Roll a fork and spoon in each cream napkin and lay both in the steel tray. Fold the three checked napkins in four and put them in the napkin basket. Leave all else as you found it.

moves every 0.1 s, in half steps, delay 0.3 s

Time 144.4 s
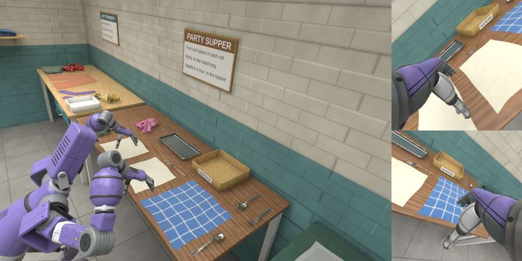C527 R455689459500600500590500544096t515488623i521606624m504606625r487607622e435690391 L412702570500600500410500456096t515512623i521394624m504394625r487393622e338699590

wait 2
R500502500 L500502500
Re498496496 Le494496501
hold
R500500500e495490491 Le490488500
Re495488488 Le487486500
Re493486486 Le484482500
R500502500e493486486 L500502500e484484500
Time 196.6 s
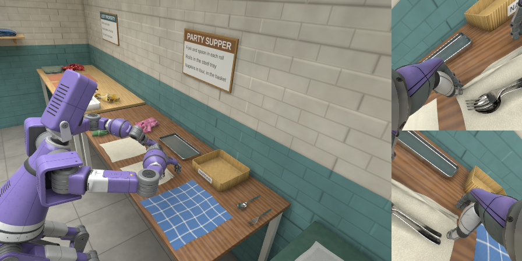C527 R483726541500600500578500562066t514509624i521589626m504591625r488589622e468670450 L451726582500600500422500437000t515463626i523452625m508452626r490457556e358673584

Rt500501500i500495500m500489500r500495500
Rt500502500i500494500m500495500r500496500
Rt500500499i500498500m500501500
Rt501507499i500494499m500499500
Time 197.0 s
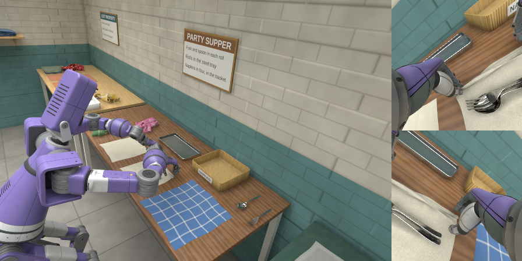C527 R483726541500600500578500562038t515522624i521574626m504575625r487573622e468670450 L451726582500600500422500437000t515463626i523452625m508452626r490457556e358673584

Rt500499500i500499500m500499500
Rt500504499i500496499m500497499
R502502501t500498500i500501500m500499500
hold
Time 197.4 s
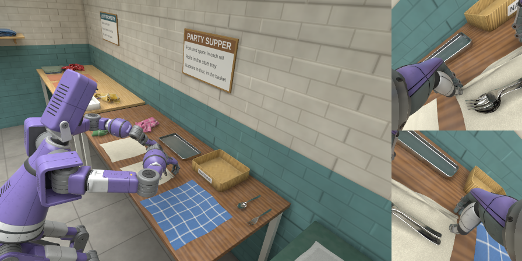C527 R483726541500600500578500562031t515525624i521569625m504572625r488571622e468670450 L451726582500600500422500437000t515463626i523452625m508452626r490457556e358673584

R500504503t500498501
hold
R500504503
R500504503
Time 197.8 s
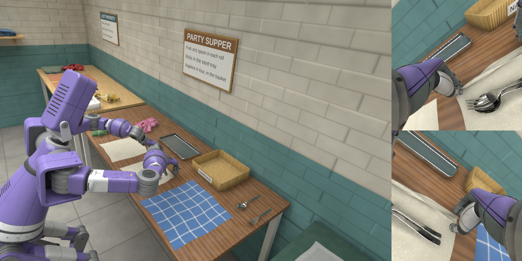C527 R483727541500600500578500562032t515524624i521570625m504571625r488571622e468671450 L451726582500600500422500437000t515463626i523452625m508452626r490457556e358673584

R499504502
R499504502
hold
R500502503
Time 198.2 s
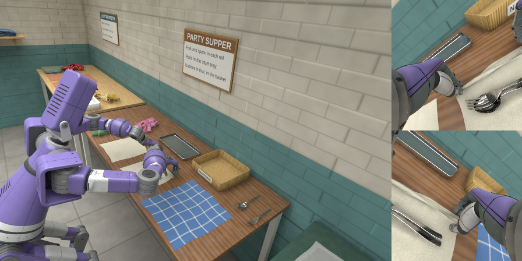C527 R483727542500600500578500562032t515523624i521570625m504571625r488571622e468671451 L451726582500600500422500437000t515463626i523452625m508452626r490457556e358673584

hold
hold
hold
hold
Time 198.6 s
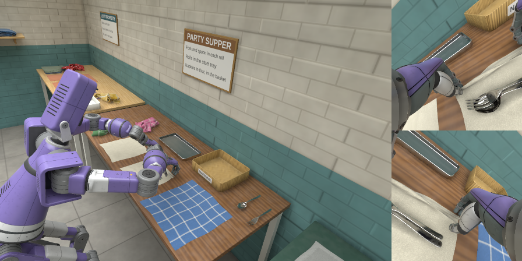C527 R483728542500600500578500562032t515523624i521570625m504571625r488571622e468671451 L451726582500600500422500437000t515463626i523452625m508452626r490457556e358673584

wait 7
R500504500
R500508503
R500510503
R500510503
R500510503
R500510503
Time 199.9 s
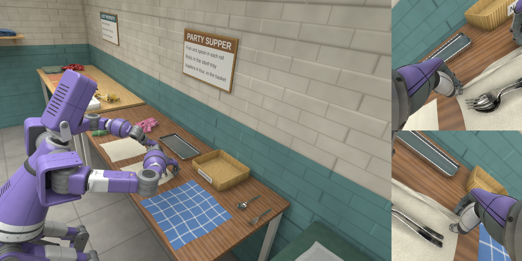C527 R483729542500600500578500562032t515523624i521570625m504571625r488571622e468672451 L451726582500600500422500437000t515463626i523452625m508452626r490457556e358673584

hold
R500502500
hold
hold
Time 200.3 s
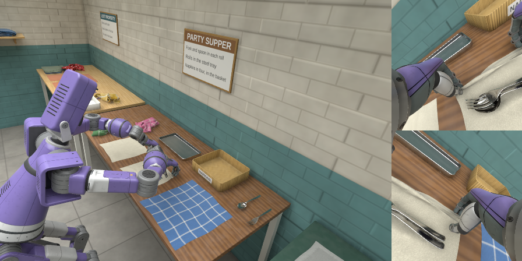C527 R483731543500600500578500562032t515523624i521570625m504571625r488571622e468673452 L451726582500600500422500437000t515463626i523452625m508452626r490457556e358673584

R500502500
hold
R500504500
R500506500
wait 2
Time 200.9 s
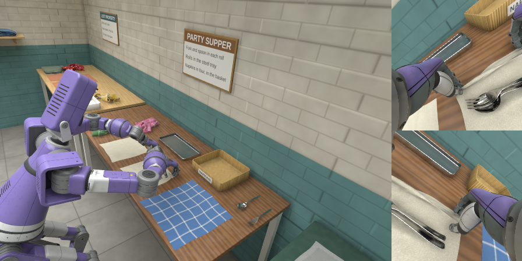C527 R483731543500600500578500562032t515523624i521570625m504570625r488571622e468673452 L451726582500600500422500437000t515463626i523452625m508452626r490457556e358673584

Rt500505500i500496500m500495500r500495500
hold
Rt500505500i500496500m500495500r500495500
Rt500505500i500496500m500495500r500495500
Rt500505500i500496500m500495500r500495500
Rt500506500i500496500m500495500r500495500
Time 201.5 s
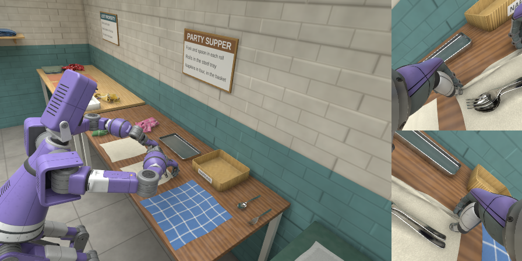C527 R483731543500600500578500562025t515526625i521566625m504566625r488566622e468673452 L451726582500600500422500437000t515463626i523452625m508452626r490457556e358673584

Rt500506499i500496500m500495500r500495500
Rt500507499i500496500m500495500r500495500
Rt500507499i500496500m500495500r500495500
R501504498t500505500i500495500m500495500r500495500
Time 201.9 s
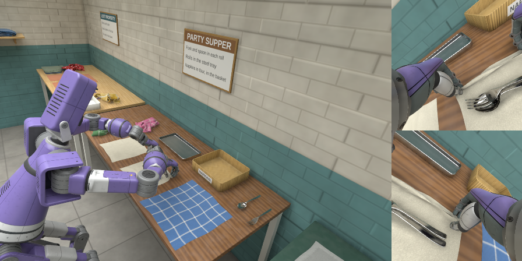C527 R483731543500600500578500562015t515530625i521561625m504559625r488560622e468673452 L451726582500600500422500437000t515463626i523452625m508452626r490457556e358673584

Rt500504500i500495500m500495500r500495500
Rt500505500i500495500m500495500r500494500
R502506501t500505500i500495500m500495500r500494500
Rt500506500i500495500m500495500
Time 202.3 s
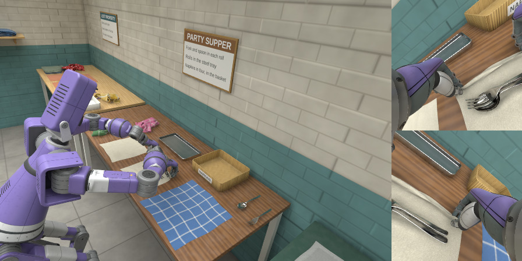C527 R483731543500600500578500562004t515535625i521555625m504553625r487553622e468673452 L451726582500600500422500437000t515463626i523452625m508452626r490457556e358673584

Rt500507500i500494499
R501506498i500497499m500499499
Rt501514496i499493498m500496498
Rt502522491i499488495m501493496
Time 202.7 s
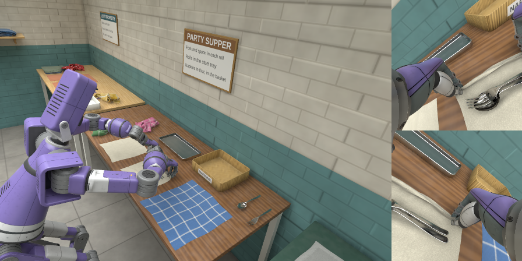C527 R483731543500600500578500562000t515537626i521551626m504549626r487547622e468673452 L451726582500600500422500437000t515463626i523452625m508452626r490457556e358673584

R501506498t503527488i498485494m501491496
hold
hold
hold
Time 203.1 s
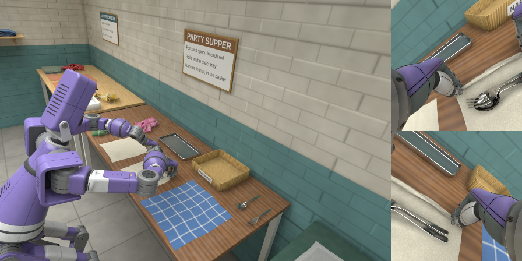C527 R483731543500600500578500562000t515538626i522550626m504548626r487547622e468673452 L451726582500600500422500437000t515463626i523452625m508452626r490457556e358673584

hold
hold
hold
R501506498
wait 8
R501498498
R500496497
R501490496
R499484494
R498480496
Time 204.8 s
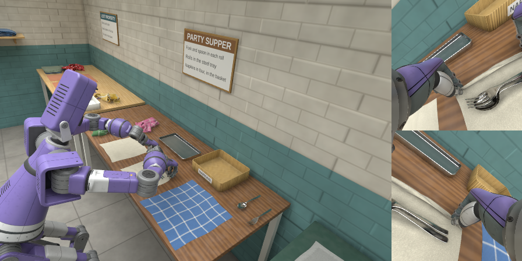C527 R483731543500600500578500562000t514538625i521550625m504548626r487547622e468673452 L451726582500600500422500437000t515463626i523452625m508452626r490457556e358673584

R498482496498500499500
R500486497
R501492498
R500496500
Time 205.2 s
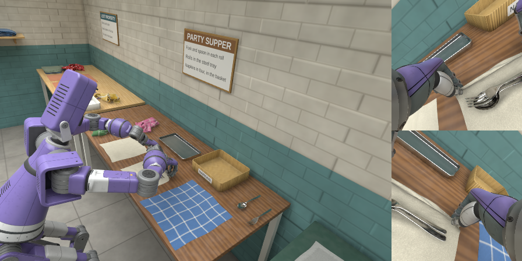C527 R483728542500600500578500562000t514538625i521550625m504548626r487547622e468671451 L451726582500600500422500437000t515463626i523452625m508452626r490457556e358673584

R500498500
hold
hold
R497498497501500498500 L497496500501502498500
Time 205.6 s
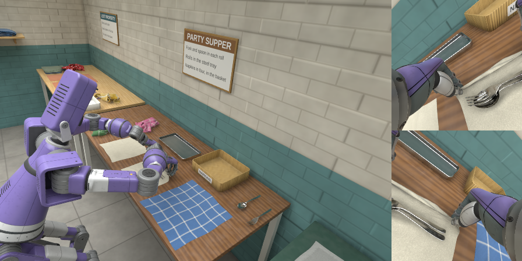C527 R483726542500600499578500562000t514538625i521550625m504548626r487547622e468670451 L451726582500600500422500437000t515463626i523452625m508452626r490457556e358673584

R495496496503500497500 L494492498503502497500
R492494494505500497500 L491488492504500495500
R489492491507500495500 L489486491505500494500
R488492490506502492500 L488488490506500492500
R485496490506502492500 L483490489506500492500
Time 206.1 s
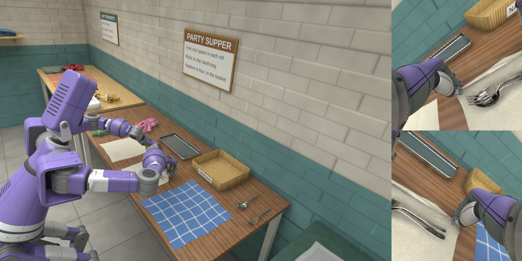C527 R482725541502600501578498562000t514538625i521550625m504548626r487547622e468670449 L450725582501600501422502438000t515463626i523452625m508452626r490457556e356672584

R485500487506500492500 L482494488506500492500
R483500486508500491500 L483496486508500491500
R481500485509500489500 L483498486509500489500
R480500484509500489500 L481500485509500489500
